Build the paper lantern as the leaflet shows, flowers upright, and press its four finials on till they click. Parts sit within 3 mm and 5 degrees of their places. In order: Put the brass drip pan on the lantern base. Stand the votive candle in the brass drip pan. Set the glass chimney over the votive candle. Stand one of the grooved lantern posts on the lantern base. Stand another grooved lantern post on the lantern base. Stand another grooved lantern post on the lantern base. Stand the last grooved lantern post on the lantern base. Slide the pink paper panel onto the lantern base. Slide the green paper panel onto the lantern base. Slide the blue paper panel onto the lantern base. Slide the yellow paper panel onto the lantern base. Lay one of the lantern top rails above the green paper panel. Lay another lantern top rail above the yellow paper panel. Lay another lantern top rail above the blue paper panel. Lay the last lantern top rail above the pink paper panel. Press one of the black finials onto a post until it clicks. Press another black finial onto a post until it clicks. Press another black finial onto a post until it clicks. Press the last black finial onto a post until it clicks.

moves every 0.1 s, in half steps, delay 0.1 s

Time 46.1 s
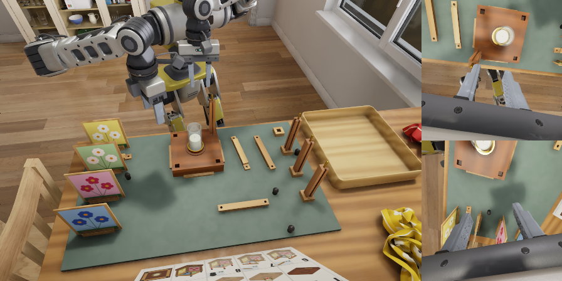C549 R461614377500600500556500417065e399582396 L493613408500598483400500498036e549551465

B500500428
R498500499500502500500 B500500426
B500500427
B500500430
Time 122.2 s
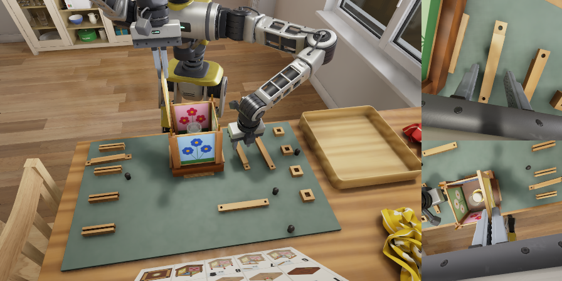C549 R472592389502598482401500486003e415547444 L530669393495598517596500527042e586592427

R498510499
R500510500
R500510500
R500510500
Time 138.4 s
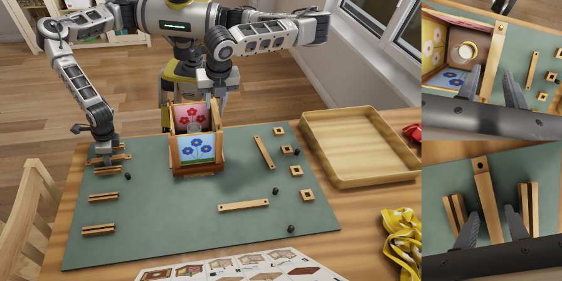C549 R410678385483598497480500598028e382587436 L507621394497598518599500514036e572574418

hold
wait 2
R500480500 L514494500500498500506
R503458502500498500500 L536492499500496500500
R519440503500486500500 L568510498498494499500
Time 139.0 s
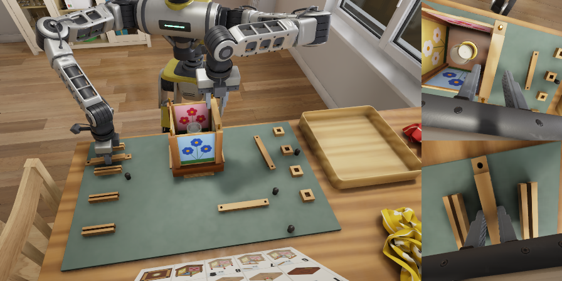C549 R410676385483598497480500598019e382586437 L508621394497598518599500514040e572574418

R538432503500474500500 L593532495498494499500
R554430501500464500500 L608546494500492500500
R563434502500456500500 L610552494500492500500e564538564
R566436504500452500500 L602566496500494500500
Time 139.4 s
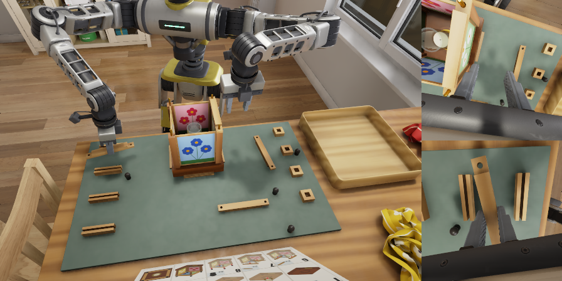C549 R418662386484598494463500593019e382579438 L526626393497599517598500519042e585581428

R568436505500452500500 L592578497500494500500
R569436503500452500500 L576594496501494498500
R568436505500452500500 L559606497
R566438504500452500500 L539612498498498499500
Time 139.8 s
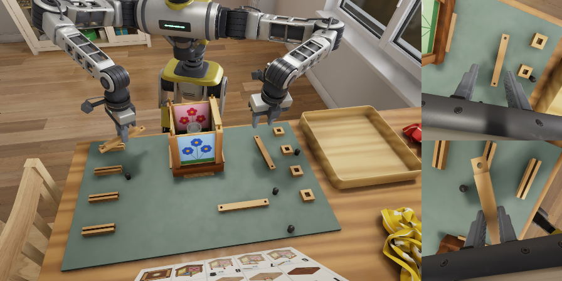C549 R432648387487598488432500574019e387572437 L546643392495598517597500524042e594589439

R566438504500454500500 L524608499
R569436503501454498500 L512584500500498500500
R568436505501452498500 L503554499
R568436505500452500500 L501526498
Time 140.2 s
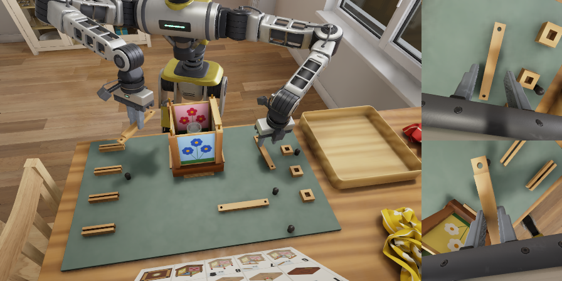C549 R447634388492598484411500545019e393567437 L552665392495598517597500525042e595594440

R568436505500452500500 L500508500
R568438505500454500500
R565442506500456500500
R556464505500460500500
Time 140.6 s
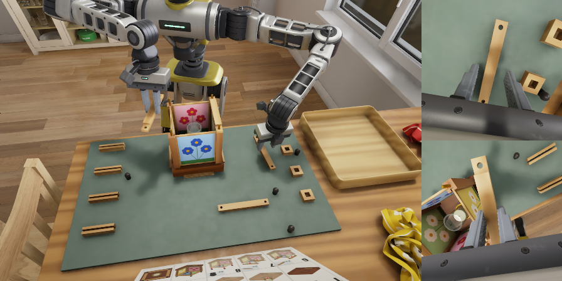C549 R462621389498599483401500511019e401563435 L552669392496598517597500525042e594595440

R545492504500468500500
R527518503500480500500e516506493
R512534500e506508494
R503526499
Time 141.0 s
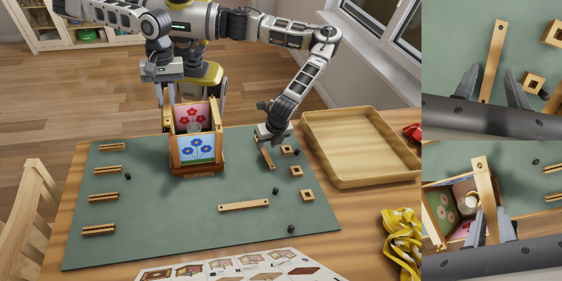C549 R472618390502599483401500487019e407562434 L552669392496598517597500525042e594595440

hold
hold
hold
R500502500
R498506499
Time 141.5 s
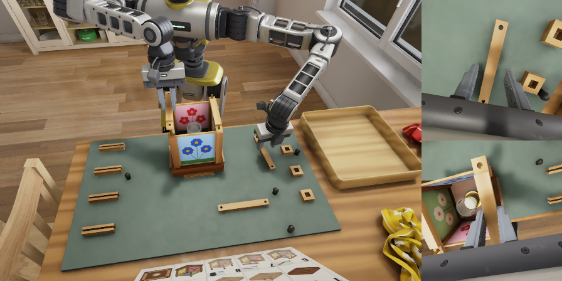C549 R472621390502599483401500487019e407563433 L552669392495598517597500525042e594594440

R500510500
R500512500
R500512500
R500510500
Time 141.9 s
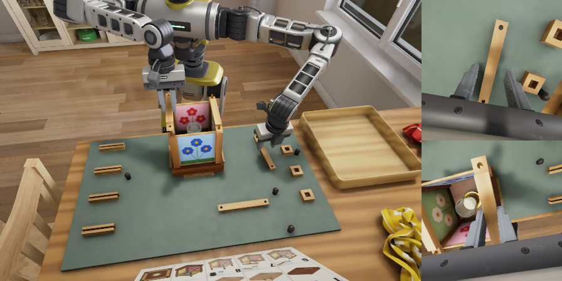C549 R472623390502599483401500487019e407564433 L552669392496598517597500525042e594594440

R500510500
R500510500
R500510500
R500510500
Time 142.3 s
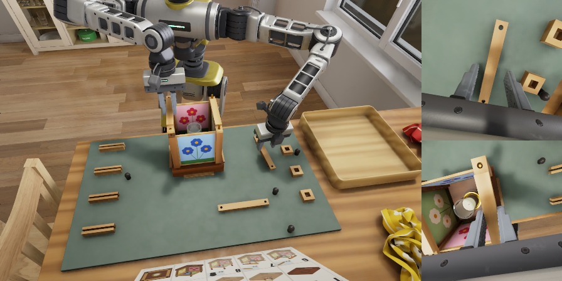C549 R472625390502599483401500487019e407565433 L552669392495598517597500525042e594594440

R500510500
R500510500
R500512500
R500512500
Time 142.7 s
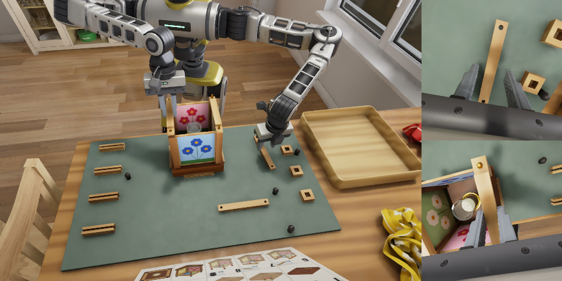C549 R472627390502599483401500487019e407566432 L552669392495598517597500525042e594594440

R500512500
R500510500
R500508500
hold
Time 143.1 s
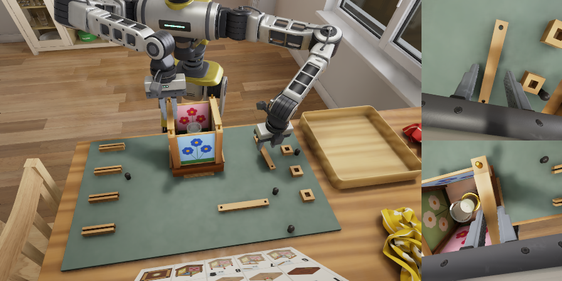C549 R472630390502598483401500487019e407567432 L552669392495598517597500525042e594594440

hold
R500500500
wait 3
R500500500500500500517 L500512500
L500526500
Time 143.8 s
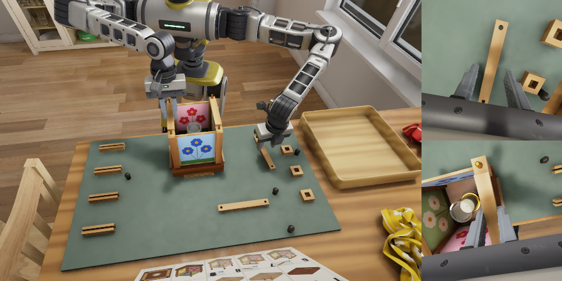C549 R472630390502598483401500487019e407567432 L552669392495598517597500525042e594594440

L500534500
R500498500 L500534500
R500484500 L501528498
R500470500 L500518500
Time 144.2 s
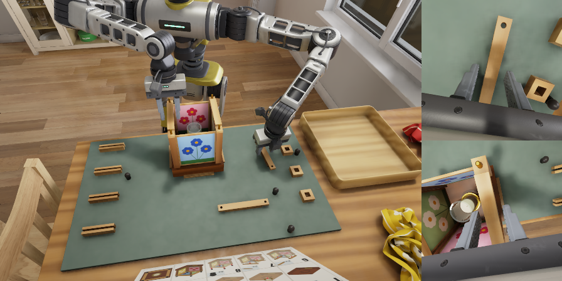C549 R472629390502598483401500487036e407567432 L552676392495598517597500525042e594596438

R500462500 L500508500
R500464500
R500476500
hold
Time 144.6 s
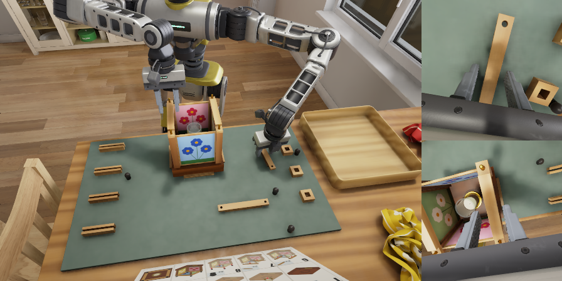C549 R472622390502598483401500487036e407564433 L552678392496598517597500525042e593596437

hold
L500500500500500500460
L500500500500500500460
L500500500500500500472
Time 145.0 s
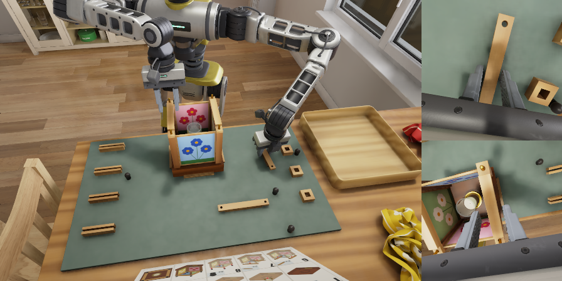C549 R472621390502598483401500487036e407564433 L552678392495598517597500525019e593596437

hold
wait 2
R488488504500496500500 L500480500
R472476511501492498500 L500456500
R443476523503486499500 L496424500500498500500
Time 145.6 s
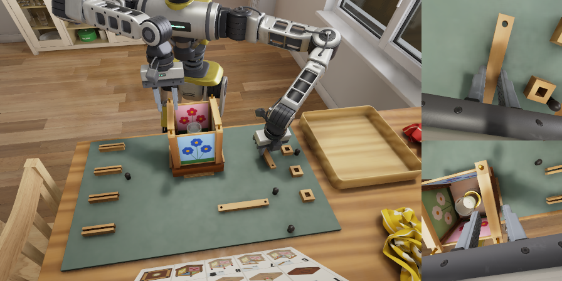C549 R470620390502598483401500485036e406563434 L552675392495598517597500525019e593596438

R417484535504480500500 L492400497500494500500
R402490540506478502500 L486388496500490500500
R398492542506476502500 L477386495500486500500
R395492543505474503500 L468390491501480498500
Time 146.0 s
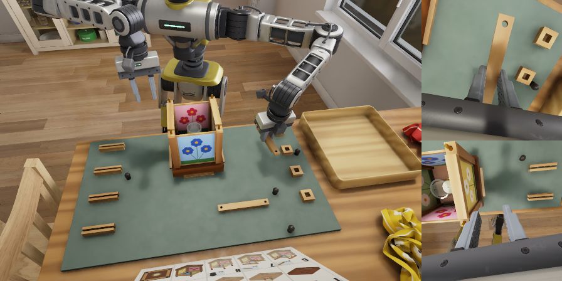C549 R452616398504599487404500471036e390563440 L550653392494599516595501531019e595593441

R394492544505474503500 L460398489501472498500e484468476
R395492543508476503500 L447410486502464501500e480466471
R395492543508476503500 L440422483502460501500e475468465
R393494542507474504500 L433436482500456500500e470468462
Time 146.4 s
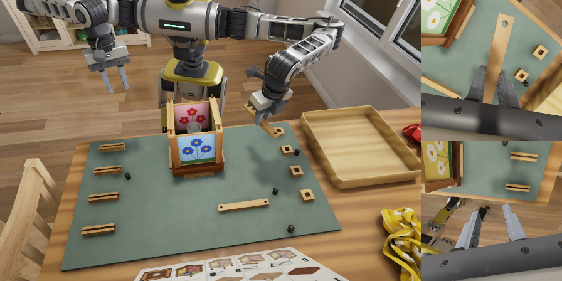C549 R429615407505599491412501453036e370567452 L540632389491598515586500552019e592587437

R393492542504474505500 L430446480500452500500e465466461
R395492543505476503500 L427458480500450500500e464468463
R395492543507476504500 L426468479500448500500
R393492542506476506500 L424472478499448502500
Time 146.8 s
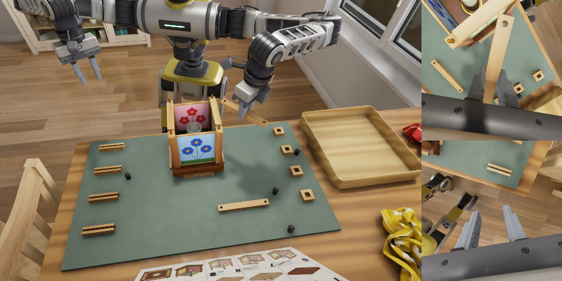C549 R406613416504600495422501437036e357572468 L525621385487599511562499579019e585580428

R395492543504476505500 L422476477499448502500
R399494540504476505500e476522568 L422478477499446502500
R406498537504478505500 L425478476500446500500
R431508527504484505500 L427480477500448500500e448464474
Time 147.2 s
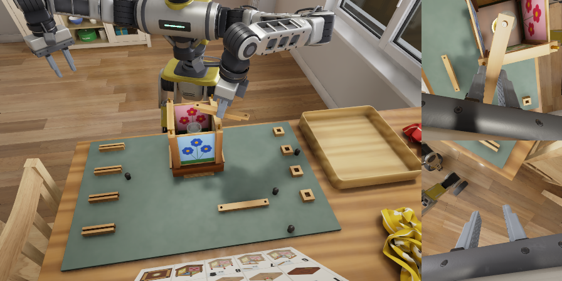C549 R384612425502600499435500424036e350578484 L508616380483599505526500596019e575575420

R459516517503490502500 L428486479499450502500e448468477
R481512507 L439508480499456502500
L455534486500466500500
L475544491500480500500
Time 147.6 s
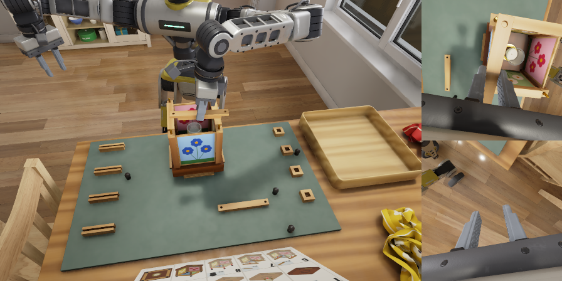C549 R376614428501600500440501420036e348582490 L494616375483599499492500600019e565569415

R501500498 L490542496
L497526501
hold
hold
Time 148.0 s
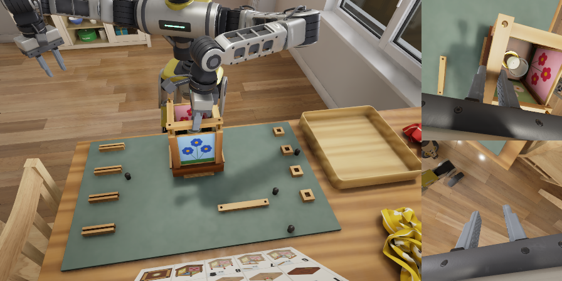C549 R376614428501600500440501420036e348582490 L492623375483599498486500599019e563571413

hold
L501502498
L501506498
L500510500
L500510500
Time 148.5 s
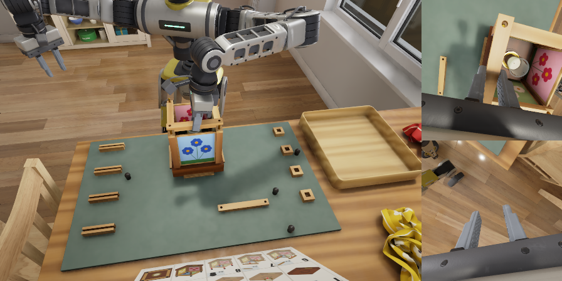C549 R376614428501600500440501420036e348582490 L492624374483599498486500599019e563572413

L500510500
L500510500
L500510500500500504500
L498508499499500509500
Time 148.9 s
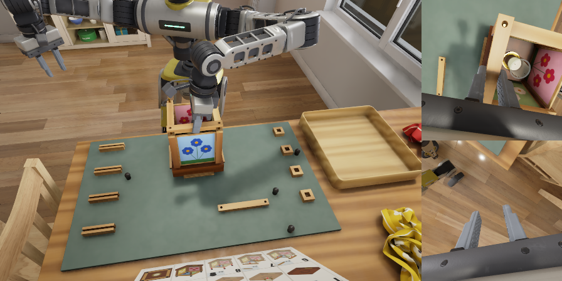C549 R376614428501600500440501420036e348582490 L492626374483598498486500599019e563572413

L498506499499500509500
L500508500
L500508500
L503506499
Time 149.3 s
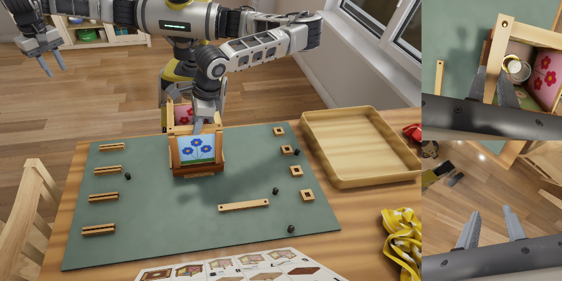C549 R376614428501600500440501420036e348582490 L491628374478598497486500599019e565574413

hold
L502504501499500497500
L502506501500500496500
L499506502500500493500
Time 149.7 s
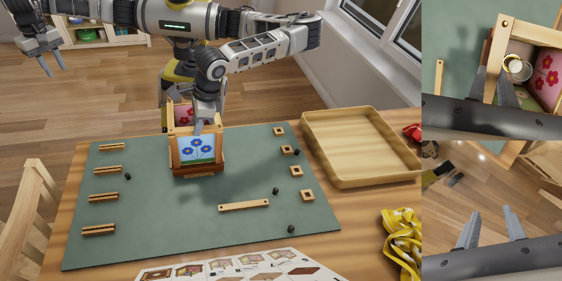C549 R376614428501600500440501420036e348582490 L492629374479598497486500599019e565575413

L497506501502500494500
L497504501
L500504500
hold
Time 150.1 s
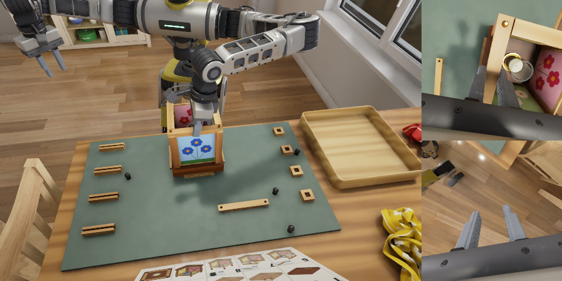C549 R376614428501600500440501420036e348582490 L491630374482598498486500599019e563574412

hold
R510498488499500502505 L500502500500500500517
R523500474
R540520455500500500500
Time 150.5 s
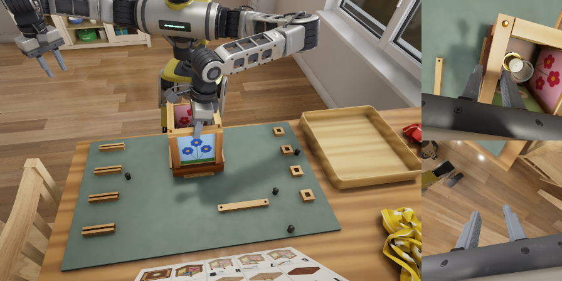C549 R378614426500600500440500420041e348581489 L492630375483599498486500599036e563574412

R556544438 L500498500
R565560427 L500482500
R570564423 L501464498
R570566423e537498415 L506444494
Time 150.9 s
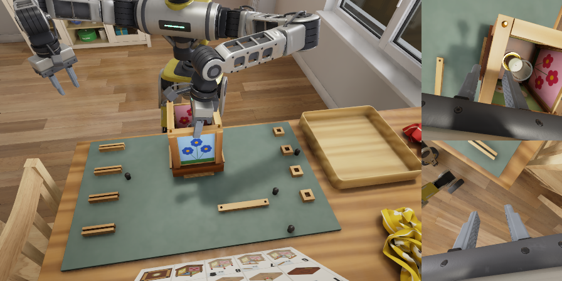C549 R390623413500600501440501420041e352579476 L492627374483598498486500599036e563574412

R570568423 L513438487500500500506
R568566422 L531462470
R571566422 L549498453
R571566422 L562532440e515518502
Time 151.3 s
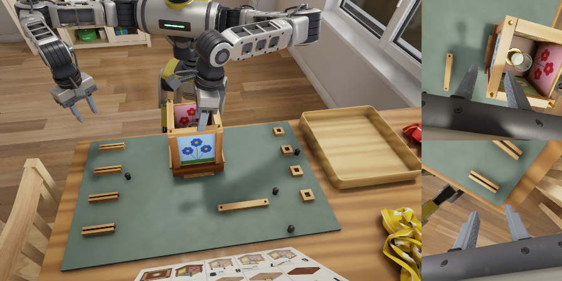C549 R405638396500600501440501420041e361581457 L496618370483598498486500599042e564571413

R571566422 L568556434e514526500
R569566421 L570568433
R568568422 L570570433
R566566426 L567574436
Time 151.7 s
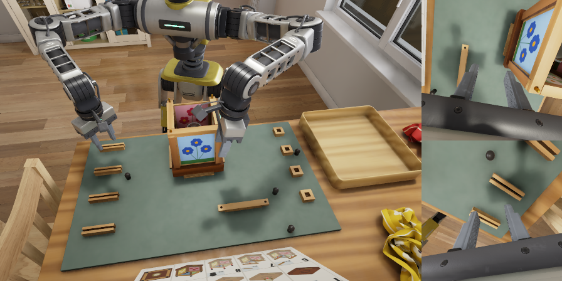C549 R420652380500600501440501420041e377587440 L511630356482598498486499599042e566576413

R560562431 L562580440
R543554451 L552590448
R524542473 L545596455
R509522486 L532600468
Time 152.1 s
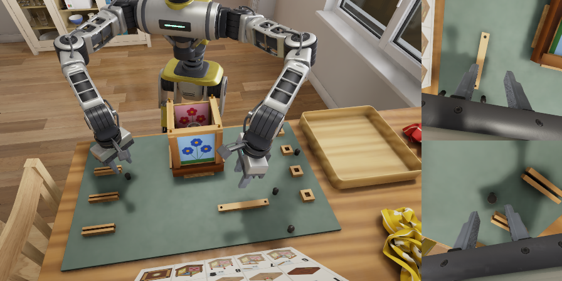C549 R431665368500600501440501420041e395596429 L524648343482598498486499599042e565586410

L521598478
L510578488
L503550495
L498524499
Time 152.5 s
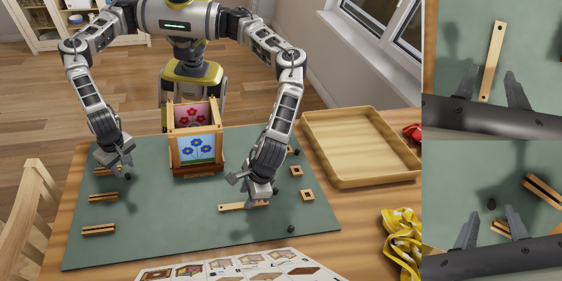C549 R432667366500600500440500420041e398598429 L528667339483598498486499599042e560596407

hold
L500500500
hold
L500502500
L500512500
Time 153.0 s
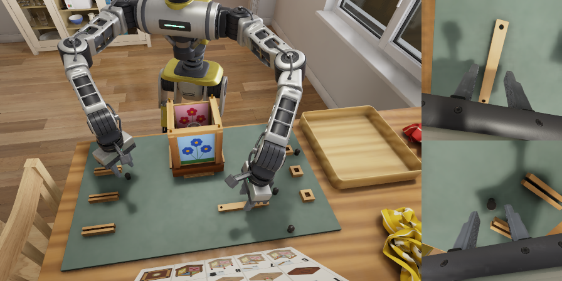C549 R432666366500600500440500420041e398598429 L528669339483598498486500599042e560598407

L499524502
L499532502
L500534500
L500528500
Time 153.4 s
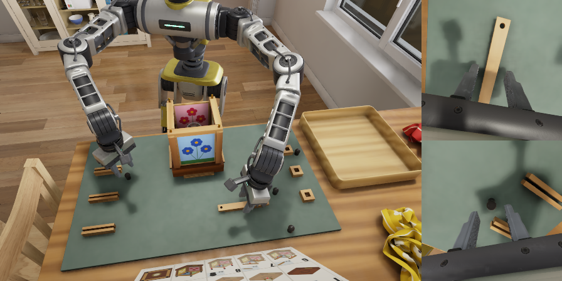C549 R432666366500600500440500420041e398598429 L528674339483598498486500599042e559600407

L500520500
hold
hold
hold
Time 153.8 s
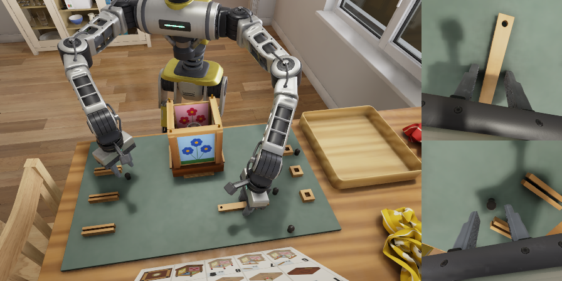C549 R432666366500600500440500420041e398598429 L528678339483598498486500599042e558602407

L500500500500500500460
L500500500500500500460
L500500500500500500460
L500500500500500500481
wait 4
L500480500
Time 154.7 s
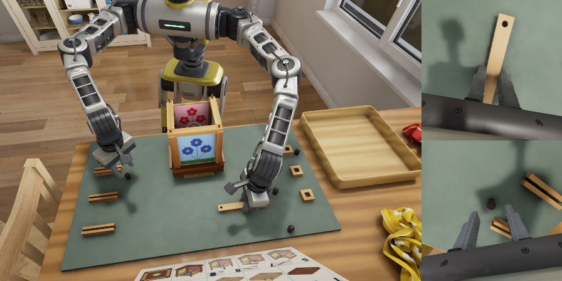C549 R432666366500600500440500420041e398598429 L528678339483598498486500599019e558602407

L500456500e510466504
L499422502e516452505
L497396505
L495382508
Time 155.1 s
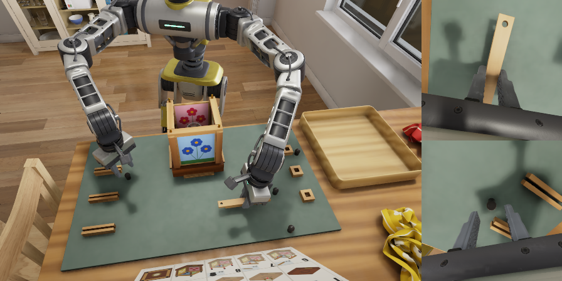C549 R432667366500600500440500420041e398598429 L528668339483598497486500599019e560596407

L493378515
L486378522
L481382533
L473390547
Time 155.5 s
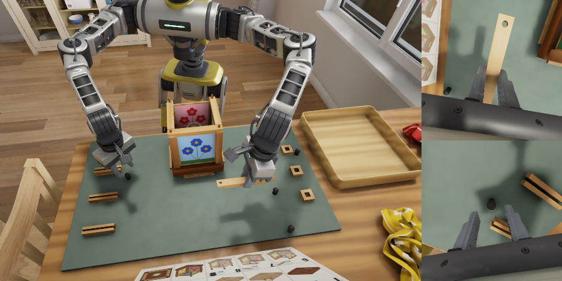C549 R432666366500600500440500420041e398598429 L526642343483598497486500599019e565585410

L465400559
L456416574e521456527
L447436587
L443460599
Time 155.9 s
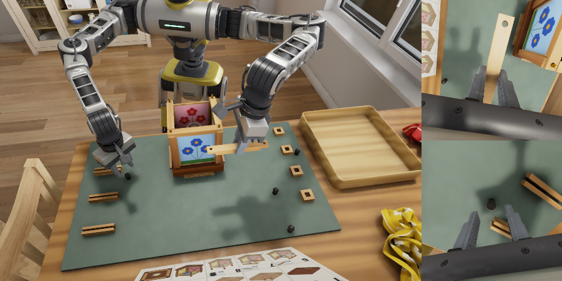C549 R432667366500600500440500420041e398598429 L520623353483598497486501599019e569575415

L439482604
L437498607
L435508608
L435512608e497484505
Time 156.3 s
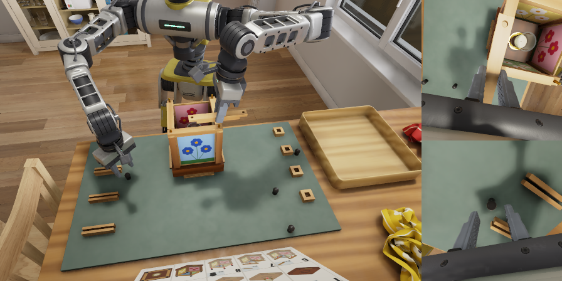C549 R432666366500600500440500420041e398598429 L506615377483598497486501599019e573571420

L435514608
L438516603
L444518592
L461524565
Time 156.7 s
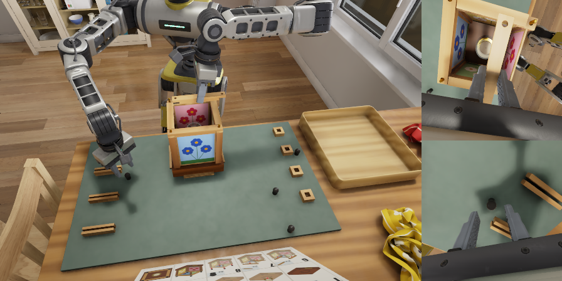C549 R432666366500600500440500420041e398598429 L493618400483599497486501599019e571568420

L478528536
L490520515
hold
L499502502
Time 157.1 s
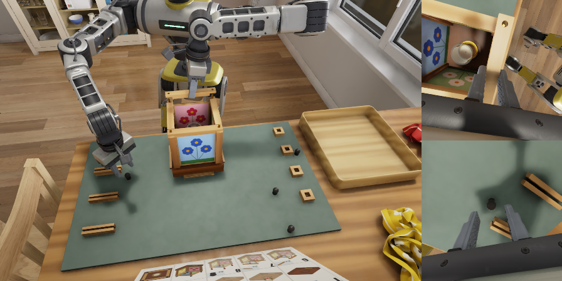C549 R432666366500600500440500420041e398598429 L487622409483598497486500599019e568567418

hold
hold
L500506500
L500510500
L500510500
